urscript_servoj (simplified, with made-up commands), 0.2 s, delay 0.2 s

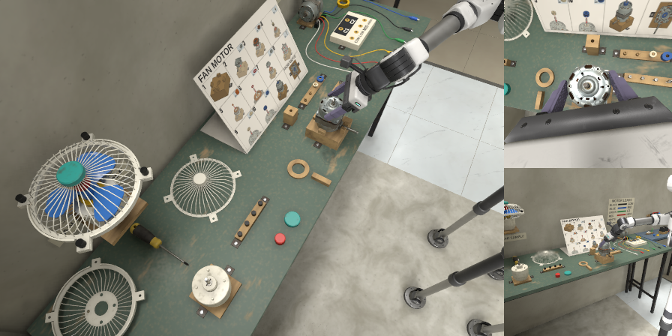R joints 59 94 -94 129 -121 63 60, 741 79 132, 57 20 -80, 33 -94 0, 75. Torso joints 639. Base. Camera 548 732 913, 31 -39 -87, -84 -53 -6
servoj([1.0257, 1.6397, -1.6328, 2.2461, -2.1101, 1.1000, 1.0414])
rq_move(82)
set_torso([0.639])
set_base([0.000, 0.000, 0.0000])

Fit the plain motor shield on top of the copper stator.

servoj([1.0246, 1.6245, -1.6544, 2.2457, -2.1381, 1.0947, 1.0474])
rq_move(105)
set_base([0.000, 0.000, 0.0001])
